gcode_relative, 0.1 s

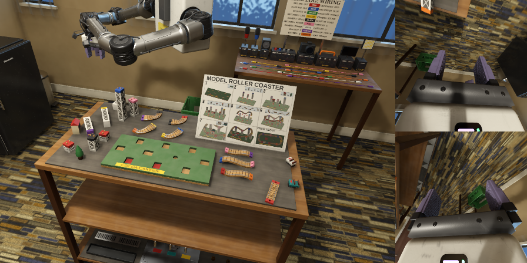R 386 -340 208, 0 0 -100, 0 -100 0, 94. L 444 -125 262, 0 0 -100, 74 -67 0, 60. Base. Camera 791 1279 782, -48 -65 -58, -83 56 6

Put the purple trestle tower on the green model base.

T2 G91 G1 X2.4 Y4.9 Z-2.4 A-0.5 B-0.1 C0.5 S60.1
